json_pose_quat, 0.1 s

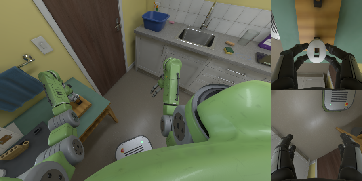R 381 -342 218, 0 0 -100, 0 100 0, 126, tips 18 -74 147, 18 74 147, -18 74 147, -18 -74 147. L 619 327 142, 0 0 -100, 81 59 0, 41, tips 19 29 146, 18 -28 146, -18 -29 146, -18 29 146. Base. Camera 99 -25 805, 51 -20 -84, -36 -93 0
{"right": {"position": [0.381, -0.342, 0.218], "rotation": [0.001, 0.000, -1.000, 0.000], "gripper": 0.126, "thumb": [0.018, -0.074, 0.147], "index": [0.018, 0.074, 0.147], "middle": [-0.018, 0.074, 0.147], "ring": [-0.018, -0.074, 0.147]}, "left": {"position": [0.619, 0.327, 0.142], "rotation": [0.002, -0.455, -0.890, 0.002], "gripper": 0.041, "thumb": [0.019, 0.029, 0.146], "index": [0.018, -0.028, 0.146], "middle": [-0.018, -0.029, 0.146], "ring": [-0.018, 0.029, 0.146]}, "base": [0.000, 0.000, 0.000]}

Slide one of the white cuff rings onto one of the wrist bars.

{"left": {"position": [0.619, 0.328, 0.136], "gripper": 0.026, "thumb": [0.019, 0.010, 0.140], "index": [0.018, 0.000, 0.136], "middle": [-0.018, 0.000, 0.136], "ring": [-0.018, 0.000, 0.135]}}
